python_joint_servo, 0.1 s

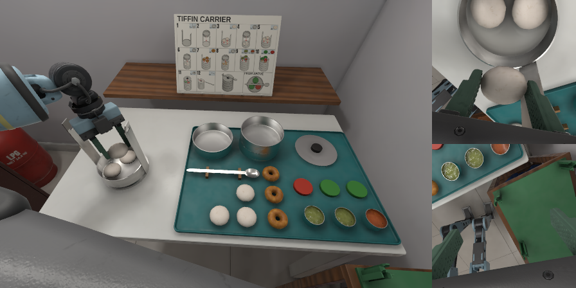R joints 11 121 24 126 119 -79 43, 368 -342 318, 0 -1 -100, 0 -100 1, 110. L joints 94 72 -76 101 -82 87 88, 438 397 140, -13 -23 -97, 87 -49 0, 54. Torso joints 427. Base. Head 16 49. Camera 178 21 572, 63 18 -76, 27 -96 0
right.servo_j([0.186, 2.117, 0.420, 2.196, 2.077, -1.375, 0.755])
right.gripper.move(0.110)
left.servo_j([1.647, 1.264, -1.320, 1.760, -1.425, 1.518, 1.528])
left.gripper.move(0.054)
torso.move(0.427)
base.move(0.000, 0.000, 0.000)
head.move(0.275, 0.863)

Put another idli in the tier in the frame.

left.servo_j([1.557, 1.237, -1.349, 1.720, -1.478, 1.412, 1.495])
left.gripper.move(0.052)
